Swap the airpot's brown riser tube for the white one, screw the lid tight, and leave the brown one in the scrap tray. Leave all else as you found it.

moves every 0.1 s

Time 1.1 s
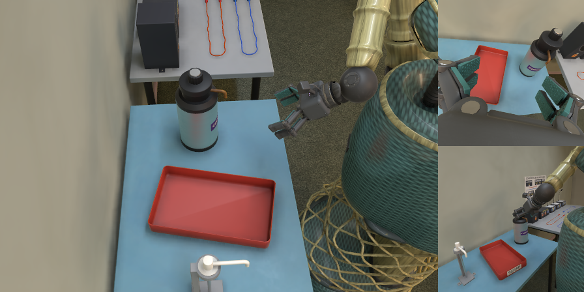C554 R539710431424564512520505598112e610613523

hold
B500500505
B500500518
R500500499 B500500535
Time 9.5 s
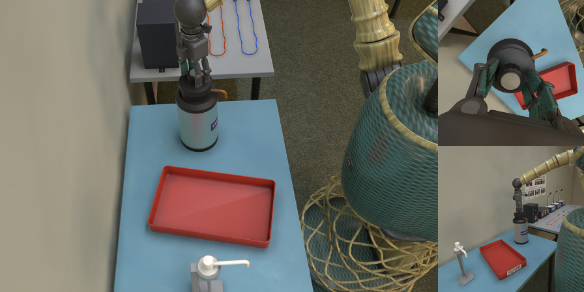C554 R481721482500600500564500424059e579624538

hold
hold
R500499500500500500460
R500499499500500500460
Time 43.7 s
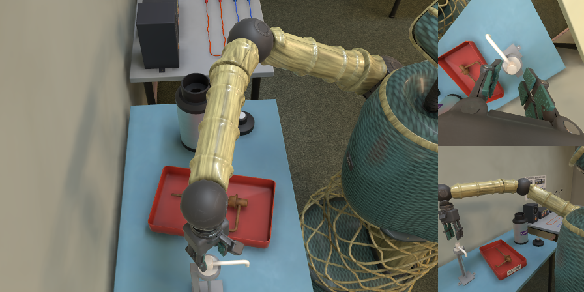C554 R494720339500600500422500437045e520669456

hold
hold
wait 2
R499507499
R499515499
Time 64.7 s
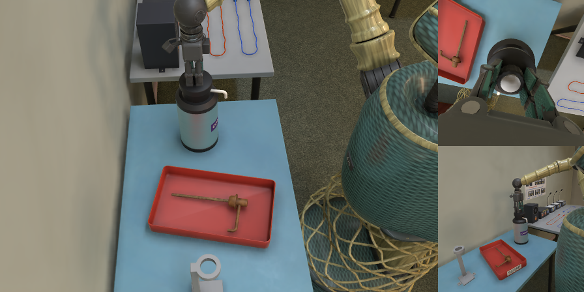C554 R481721482499600499509502600045e573637553

R502509501502554500500e510471465
R501509500502553499500e510472463
R501509500502554499500
R501509500502554499500
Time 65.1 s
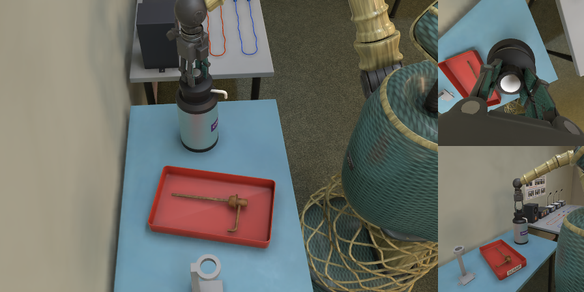C554 R481721482499600498577502564045e579625539

R501509500502554499500
R500509500502555499500
R500509500502554499500e505479444
R500508499502552498500e504482445
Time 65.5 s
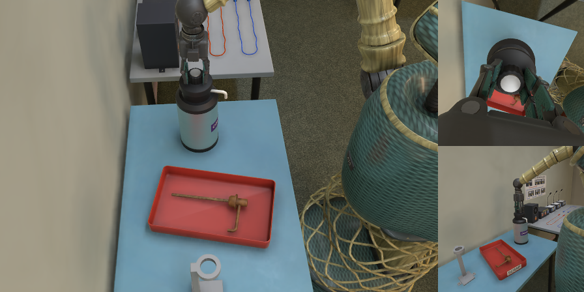C554 R481722482498600498599501489045e584615521

R499505499502540498500e501490466
R499502500502525498500e498498490
R499501501501513499500e497502504
R500500501500506499500e496503509
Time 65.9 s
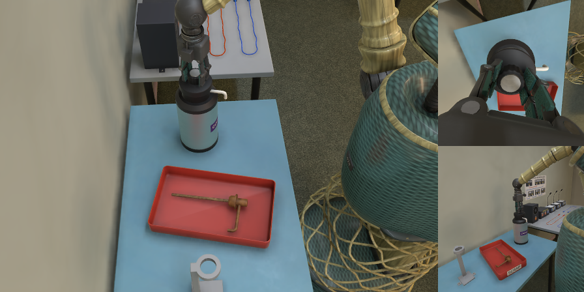C554 R481722482499600500591501458045e585613514

R500500500e496504511
R500500500500501499500e496504511
Re496503507
hold
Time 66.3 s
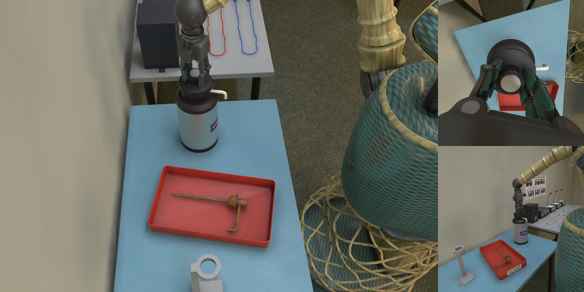C554 R481722482499600500590501456045e584614517

hold
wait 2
R500500500500500499519
hold
hold
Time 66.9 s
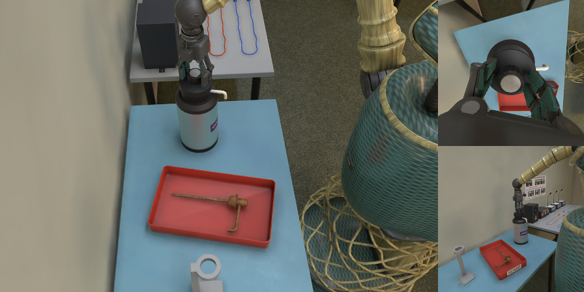C554 R481722482500600500590500456064e584614518

hold
R500500499500491500500
R500500500500475500500
R500500500499462499500
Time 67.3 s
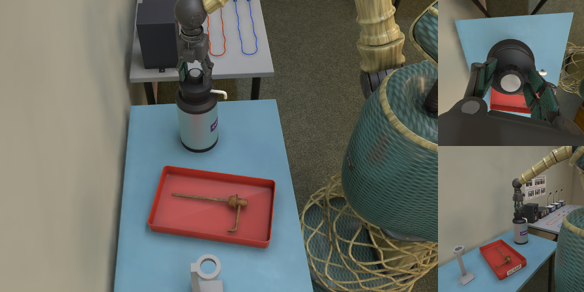C554 R481721482500600500598500480064e583616522

R500501500499454499500
R500501500499450499500
R500500499500450500500
R500500499500450500500
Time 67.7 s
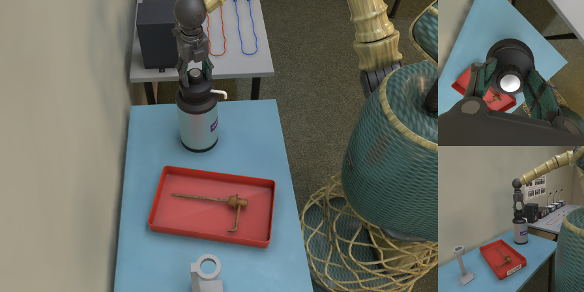C554 R481721482499600500586500551064e578625539

R501500499499450499500
R500501500499449499500
R500501500499450499500
R500500499499450499500
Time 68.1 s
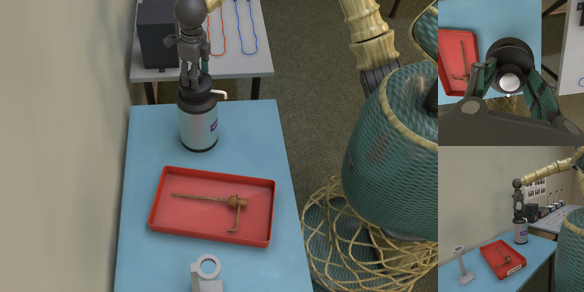C554 R481722482500600500528500596064e573636553

R500500499499449500500
R500500500500456500500
R500500500500467500500
R500500498500479500500
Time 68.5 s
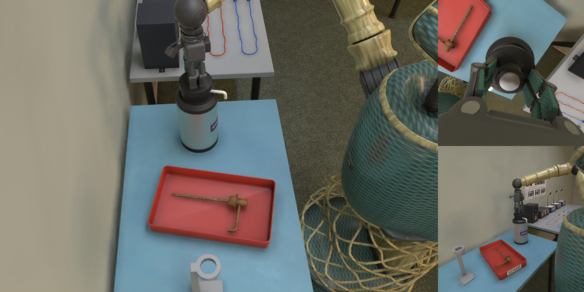C554 R481722482499600500470500596064e569645561

R501500498500490500500
hold
R500500500
hold
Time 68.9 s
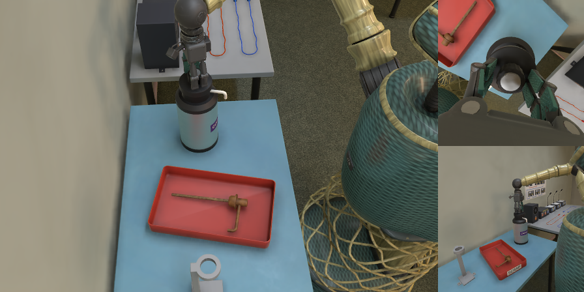C554 R481722482499600500466500594064e568646561

hold
hold
R500499499500500500494
R499499498500499500460
R500499498500499499460
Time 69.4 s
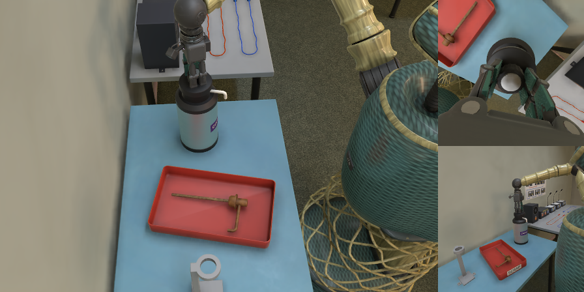C554 R481721481500600500465500594046e568646561

R500500499500500499460
R500500499500500500490
R500502500500500500490
R500509500500500500490
R499517500
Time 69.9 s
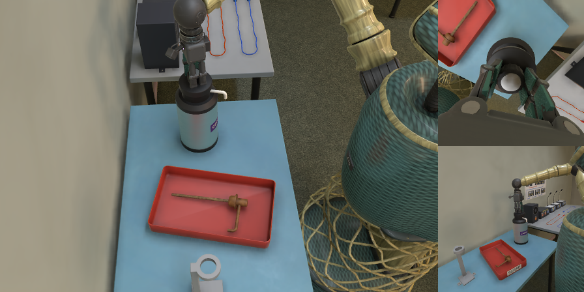C554 R481721481500600500465500594045e568646561

R499519500
hold
hold
hold
hold
